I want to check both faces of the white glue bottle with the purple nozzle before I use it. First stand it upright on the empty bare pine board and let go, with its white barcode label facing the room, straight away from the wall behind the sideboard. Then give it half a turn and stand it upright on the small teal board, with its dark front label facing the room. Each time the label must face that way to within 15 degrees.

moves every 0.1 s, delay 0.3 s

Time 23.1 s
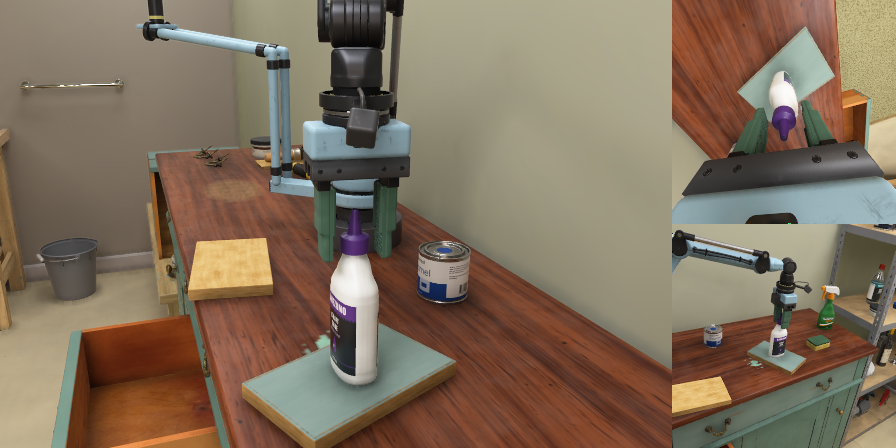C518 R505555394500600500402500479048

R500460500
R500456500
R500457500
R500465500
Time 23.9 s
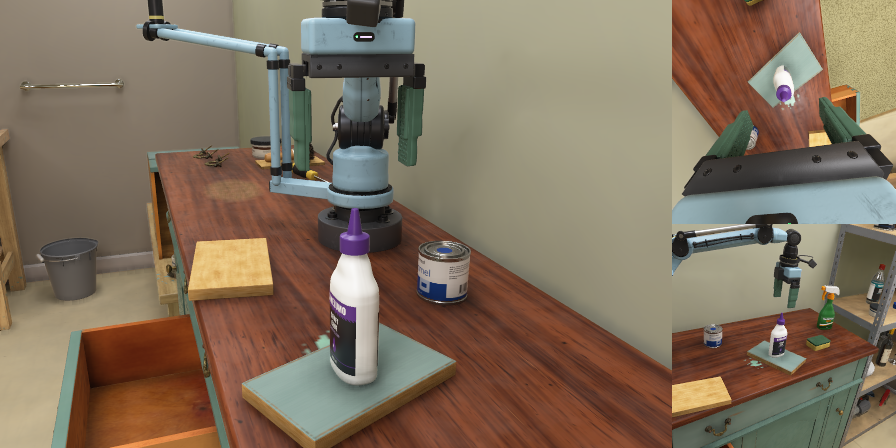C518 R505530394500600500402500479093

hold
hold
hold
hold
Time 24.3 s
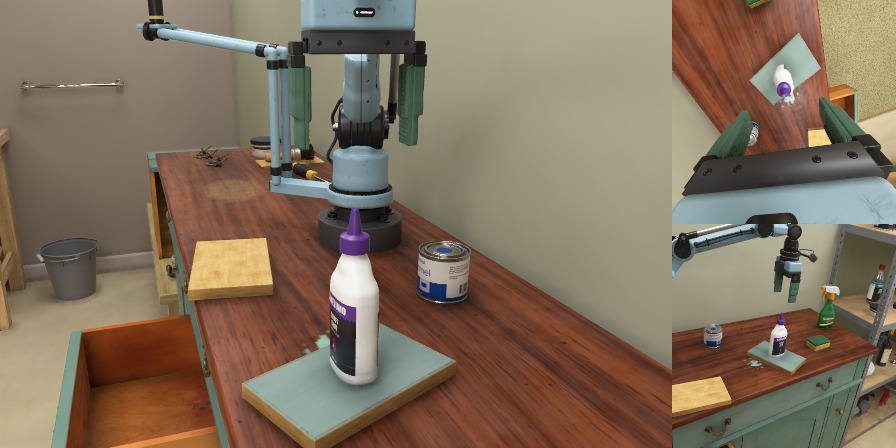C518 R505527394500600500402500479093

hold
hold
hold
hold
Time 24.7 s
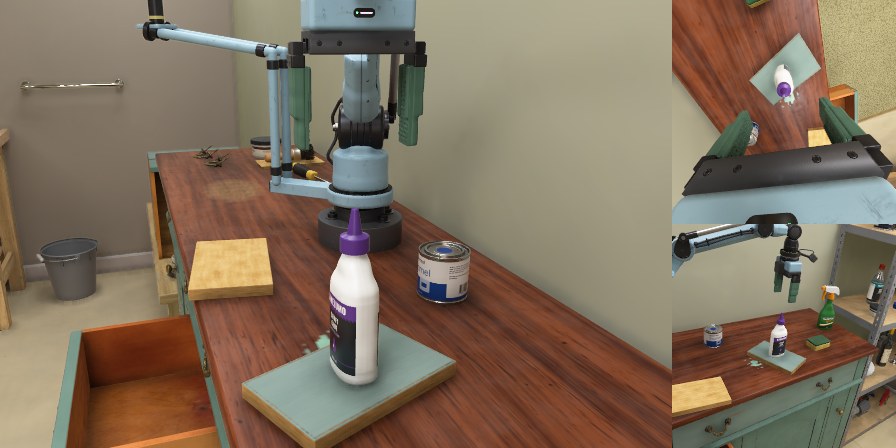C518 R505527394500600500402500479093

hold
hold
hold
hold
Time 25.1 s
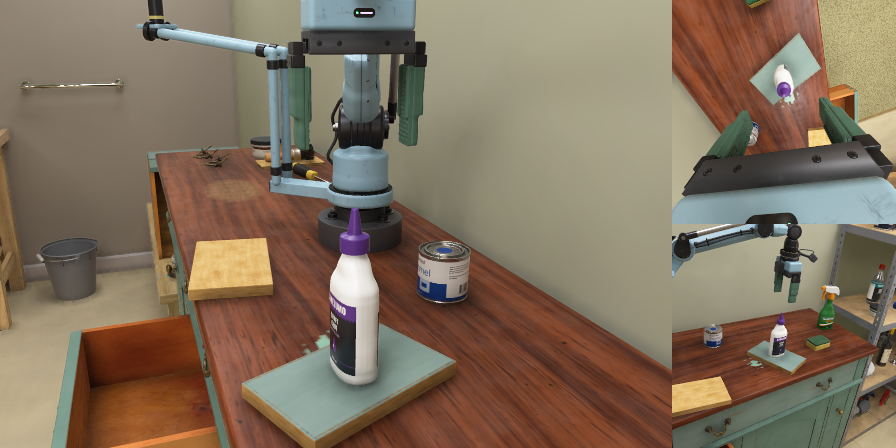C518 R505527394500600500402500479093

done
